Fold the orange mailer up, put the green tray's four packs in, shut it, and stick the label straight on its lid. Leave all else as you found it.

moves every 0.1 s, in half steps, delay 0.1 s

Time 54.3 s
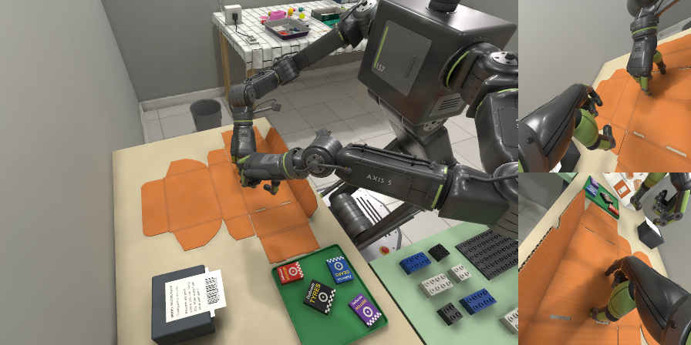C547 R492655403499600500507500400049t516502624i515589624m506544574r490540566l479539559e525617491 L497630359478597508585523452026t516481607i516425608m506456574r490460566l478461560e593576309

Ri501499501 L478524458499534494500
Rt498507500 L481536459498538492500
Rt498508501 L482542463498540492500
L483548471499538494500
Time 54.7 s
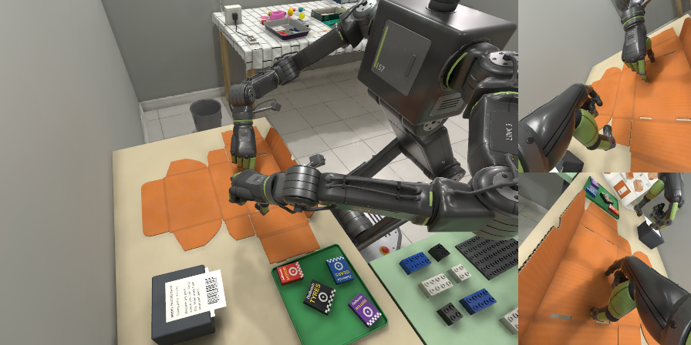C547 R492655403499600500507500400049t516503624i515589624m506544574r490540566l479539559e525617491 L493635351484598511573519434026t516481607i516425608m506456574r490460566l478461560e589583312

L487554478497530497500
Rt498509501i501499501 L490558484497520497500
L493558489498512498500
L496558493
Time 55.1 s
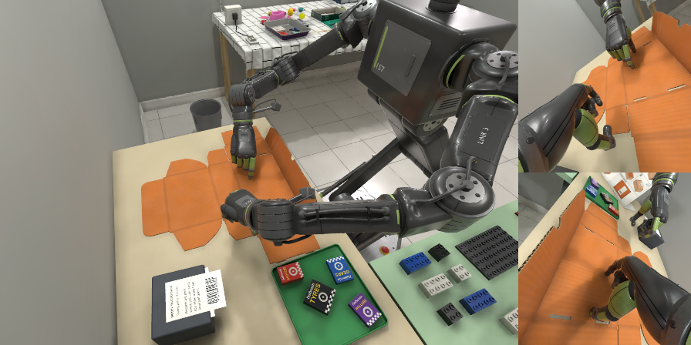C547 R492655403499600500507500400049t516503624i515589625m506544574r490540566l479539559e525617491 L490647345491599513556516419026t516481607i516425608m506456574r490460566l478461560e578592321

Rt498510500 L497542497
L500518498
hold
Rt499510500
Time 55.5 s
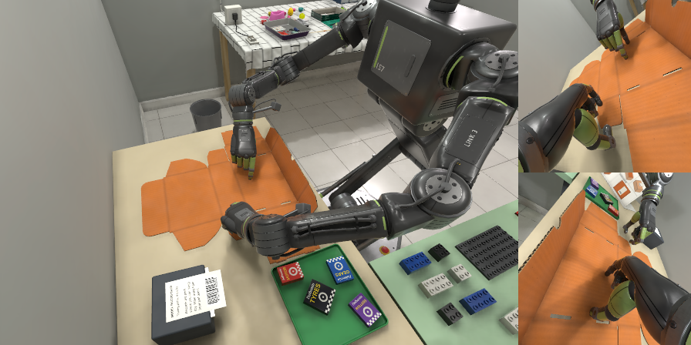C547 R492655403499600500507500400049t516503624i515589625m506544574r490540566l479539559e525617491 L490654345491599513555516418026t516481607i516425608m506456574r490460566l478461560e577595323

Rt499511500i501499500 L498500500
hold
L496502501
L489510496
Rt499511500 L483518496
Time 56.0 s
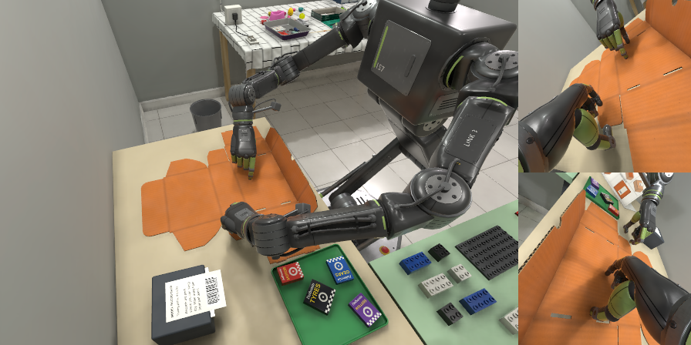C547 R492655403499600500507500400048t516504624i515590624m506544574r490540566l479539559e525617491 L490655345491599513555516418026t516481607i516425608m506456574r490460566l478461560e577595323

Ri501498500 L487524497
L496524501
L497514507
L494504512
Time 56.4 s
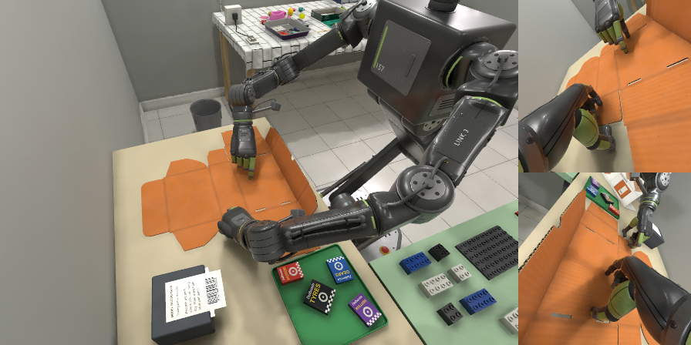C547 R492655403499600500507500400048t516504624i515590624m506544574r490540566l479539559e525617491 L488659344491599513555516418026t516481606i516425608m506456574r490460566l478461560e573597327

L494502518
Rt499511500i501497500 L495502515t501501501
Ri501497501 L495502515502500498500
Ri501497501 L495500513t502499500
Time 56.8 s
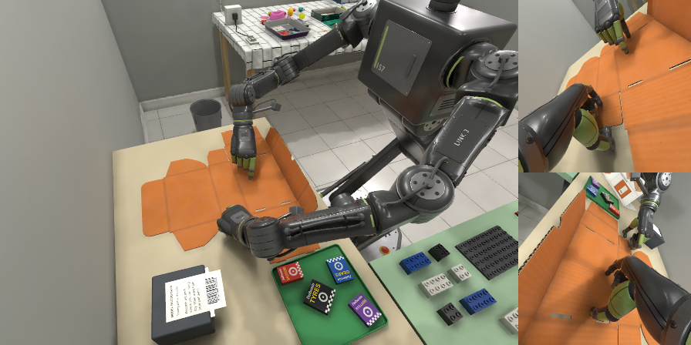C547 R492655403499600500507500400049t516503624i515590624m506544574r490540566l479539559e525617491 L487659346491599512556515418028t515483607i516425608m506456574r490460566l478461560e573597328

L497496513
Rt499512500i501497501 L497492513t503497499e499490494
L497488513
L497480513t503496498
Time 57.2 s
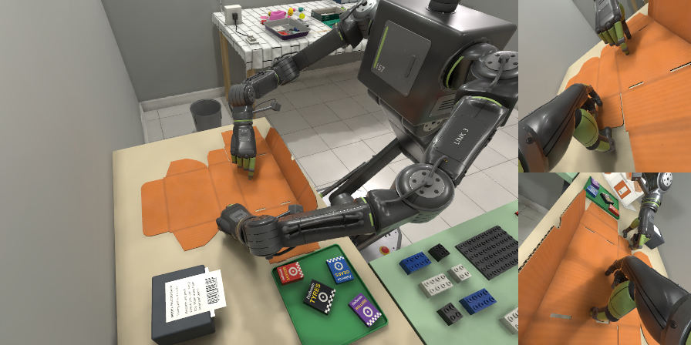C547 R492655403499600500507500400049t516503624i515590624m506544574r490540566l479539559e525617491 L487658346492599512556515418029t515484608i516425608m506456574r490460566l478461560e573596327

L495472515t504495498
L494468520t504495497
L492466526t504495497
L491468531t503495497
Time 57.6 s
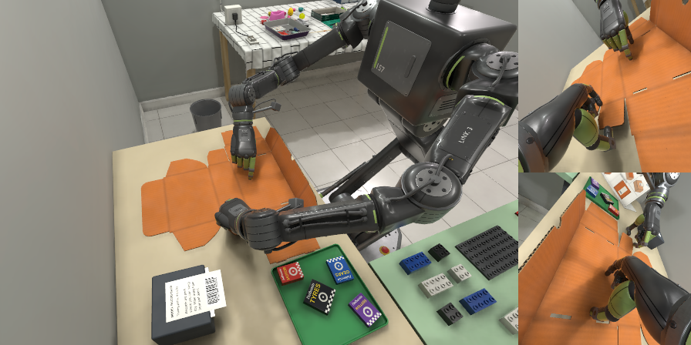C547 R492655403499600500507500400049t516503624i515589624m506544574r490540566l479539559e525618491 L486651347491599512556515418027t516482606i516425608m506456574r490460566l478461560e573593325

L494484526t503496498
Ri501497500 Lt503497499
hold
hold
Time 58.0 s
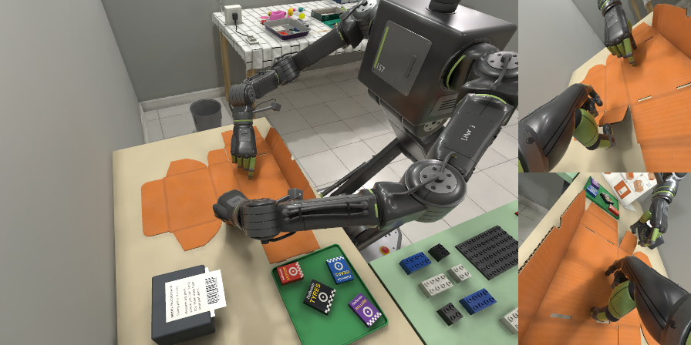C547 R492655403499600500507500400048t516503624i515590624m506544574r490540566l479539559e525618491 L486648349491599512556515418024t517480605i516425608m506456574r490460566l478461560e573591325

L505514495t502499500
L509524477
L510542471t501500500
Ri501495501 L507548478t499502501
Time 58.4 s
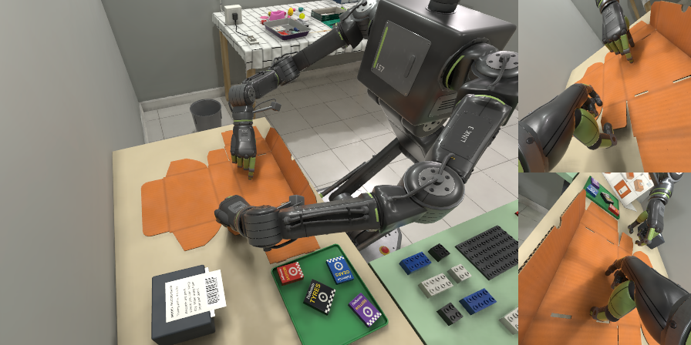C547 R492655403499600500507500400048t516504623i515591624m506544574r490540566l479539559e525617491 L487653345492599513555515418023t519479605i516425608m506456574r490460566l478461560e573594325

L503540493t498502501
L498524509t498502501
L492510518
L491502523
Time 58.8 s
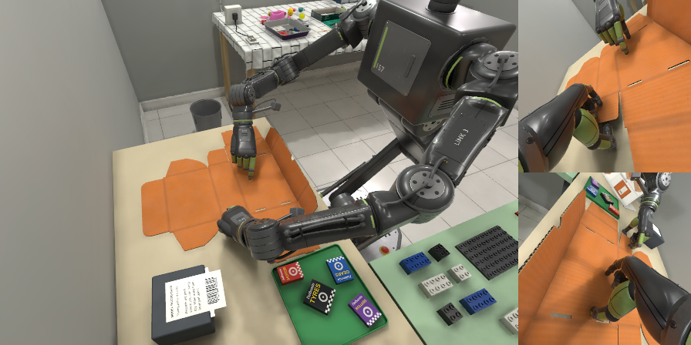C547 R492655403499600500507500400048t516504624i515590624m506544574r490540566l479539559e525618491 L487659346491599513555516418026t517481606i516425608m506456574r490460566l478461560e573597328

Ri501494501 L494490518
L494480512
L494470512e502480489
L494464518502500502500
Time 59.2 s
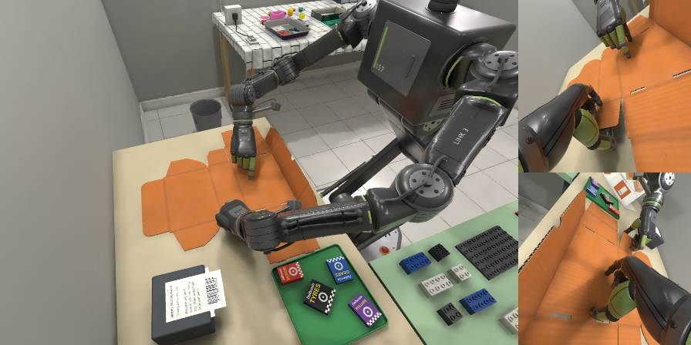C547 R492655403499600500507500400048t516504624i515590624m506544574r490540566l479539559e525618491 L486656349492599513555515418026t516482607i516425608m506456574r490460566l478461560e573595327

L491460523507500503500
L488464529509500504500
L487468536510500506500
L486474540508500506500
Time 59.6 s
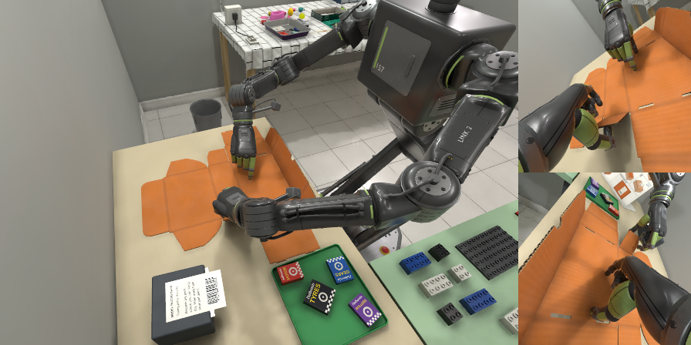C547 R492655403499600500507500400048t516504624i515590624m506544574r490540566l479539559e525618491 L484649354489598518555521419026t516482607i516425608m506456574r490460566l478461560e573593326

L486482540508500506500
Ri502494500 L486488540510500506500
L486492540510500506500
L486498540510500506500
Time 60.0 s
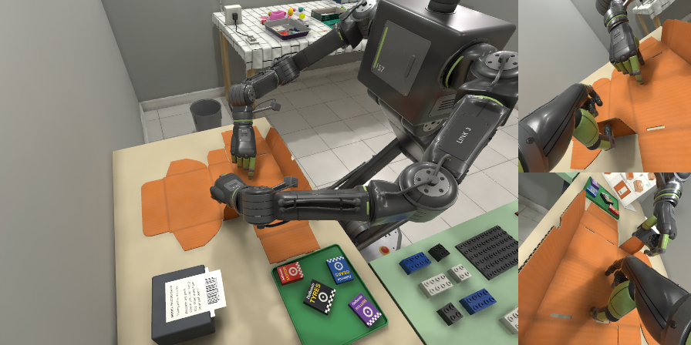C547 R492655403499600500507500400048t516503624i515590624m506544574r490540566l479539559e525618491 L481645364484596525554529421026t516482607i516425608m506456574r490460566l478461560e572595327

L488506539510500506500e492512512
Ri501493501 L488514539510500506500
L487522536
L489532533503500503500
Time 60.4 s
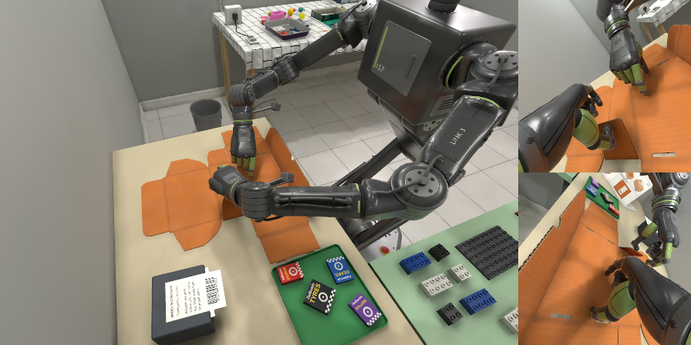C547 R492655403499600500507500400048t516503624i515590624m506544574r490540566l479539559e525617491 L479647372481593530552536423026t516482607i516425608m506456574r490460566l478461560e571597329

L488536529
L493540522
L496526511
hold
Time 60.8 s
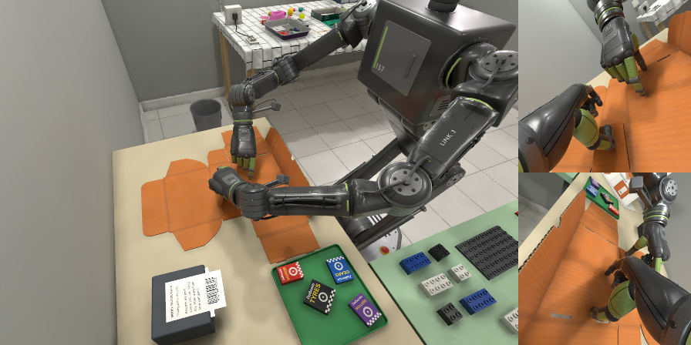C547 R492655403499600500507500400048t516504624i515590624m506544574r490540566l479539559e525617491 L477654377480593531552537423026t516481606i516425608m506456574r490460566l478461560e569603335

hold
hold
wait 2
Ri501492501 L498502498
hold
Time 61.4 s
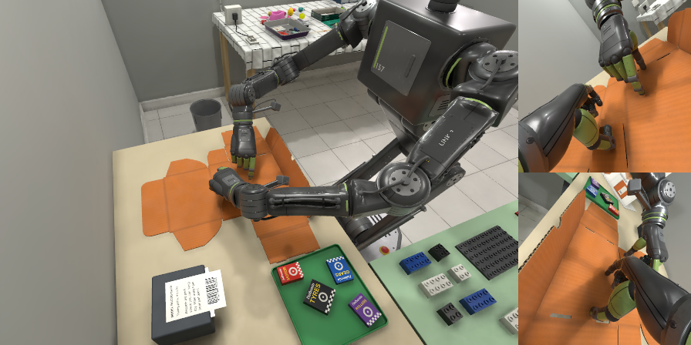C547 R492655403499600500507500400048t516504624i515590624m506544574r490540566l479539559e525617491 L477654377479593531552537423026t516481606i516425608m506456574r490460566l478461560e569603335

Ri501492500 L498502500502500500500
hold
hold
L502458498500496498500t498506503i499495503
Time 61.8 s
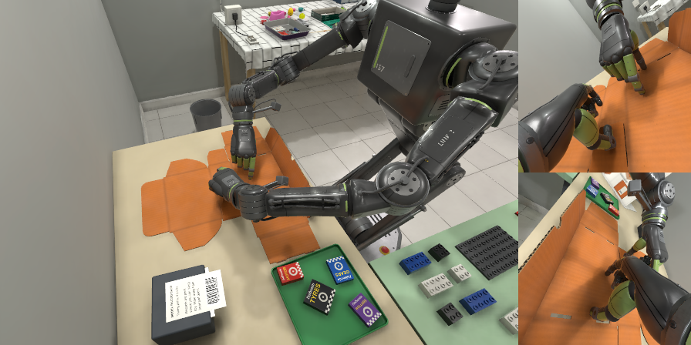C547 R492655403499600500507500400048t516503624i515589624m506544574r490540566l479539559e525617491 L477655377479593531552537423026t516481606i516425608m506456574r490460566l478461560e569603335

L505414495498492498500t497513511i499492509e518448451
L519396492498490498500t498511511e529436438
L537404492498490498500t500505506i500495506e543436435
L557416491500490498500t501500501
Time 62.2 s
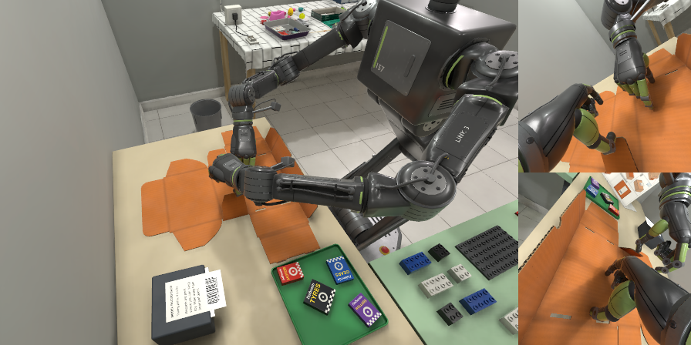C547 R492655403499600500507500400048t516503624i515589624m506544574r490540566l479539559e525617491 L480638376479594528557535426042t514493617i515416617m506456574r490460566l478461560e572594327

L574432490500490498500
L588452491499490496500
L596468491499490496500
L602484489497490497500
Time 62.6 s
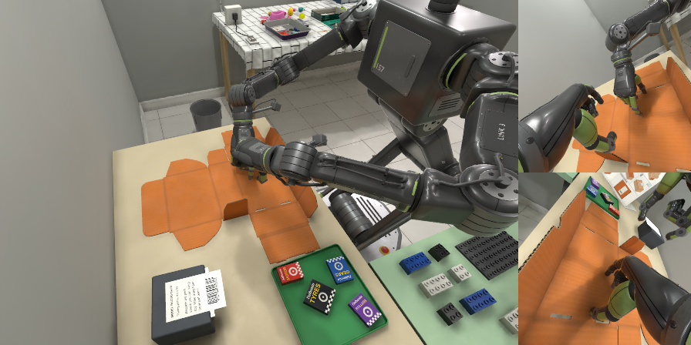C547 R492655403499600500507500400048t516503624i515589624m506544574r490540566l479539559e525618491 L497625373478594525563534430042t515492617i515414618m506456574r490460566l478461560e586583313

Ri501492501 L603494491497492497500e588468464
L603498491500492498500e592472471
L603502491500492498500
Ri501493501 L603510491499494496500
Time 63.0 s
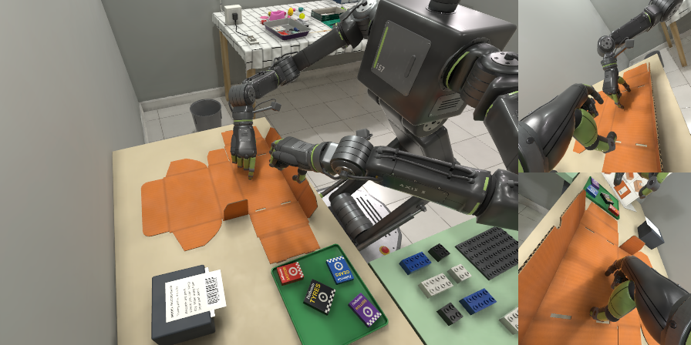C547 R492655403499600500507500400048t516503624i515589624m506544574r490540566l479539559e525617491 L522624370477595522569532435042t515492617i515414618m506456574r490460566l478461560e612575304

L594522491499496496500
L562554494
L524584497
L491598496
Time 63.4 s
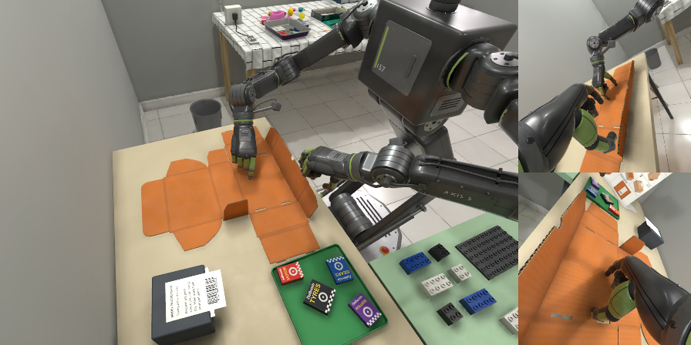C547 R492655403499600500507500400048t515503624i514589624m506544574r490540566l479539559e525618491 L537634369477595521571531436042t515492617i515414618m506456574r490460566l478461560e624577303

L471594490
L458552485500502500500
L449506485500506500500e460510505
L444486488498512500500e456506506
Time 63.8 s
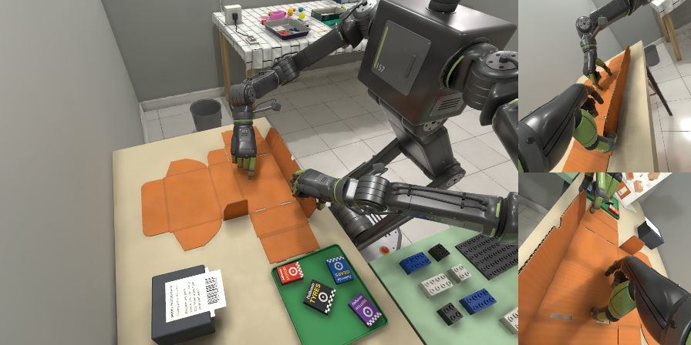C547 R492655403499600500507500400048t516503624i515589624m506544574r490540566l479539559e525618491 L529646366478595522569531435042t515492617i515414618m506456574r490460566l478461560e616583304

L443486494498518500500e453512509
Ri502493500 L450488505500522500500t499499500
L456488516500522500500
L465488528500520500500
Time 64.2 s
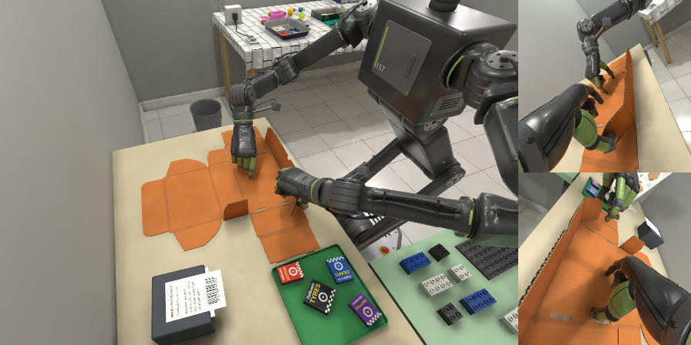C547 R492655403499600500507500400048t516503624i515589624m506544574r490540566l479539559e525617491 L519643367481595525559531425042t516493617i515414618m506456574r490460566l478461560e606586306

L474486539500520500500
L484486547500520500500
L491488553500520500500t499498500
L502494557500522500500
